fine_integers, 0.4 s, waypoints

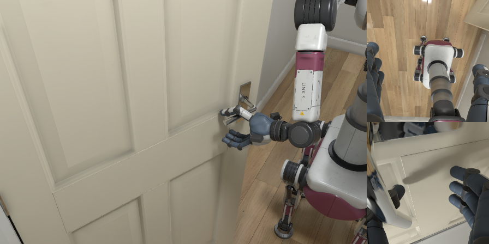R 573 -360 977, -2 -94 -33, 6 33 -94, 64, tips 0 -43 145, 23 39 147, 0 39 147, -23 39 147. L 456 124 1186, 0 0 -100, 0 -100 0, 126, tips 0 76 145, 23 -74 147, 0 -74 147, -23 -74 147. Camera 1380 -34 1753, -64 -38 -66, -52 86 0
57297,-35990,97663,867,25441,-18096,6395,0,-4288,14495,2303,3878,14684,0,3878,14684,-2303,3878,14684,45639,12429,118601,31411,-3,13,12610,0,7574,14486,2303,-7408,14653,0,-7408,14653,-2303,-7408,14653

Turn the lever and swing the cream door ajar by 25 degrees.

57488,-34336,100266,843,25364,-18162,9406,0,-5696,14538,2303,5405,14665,0,5405,14665,-2303,5405,14665,45693,12399,118596,31415,-3,5,12610,0,7575,14486,2303,-7408,14653,0,-7408,14653,-2303,-7408,14653
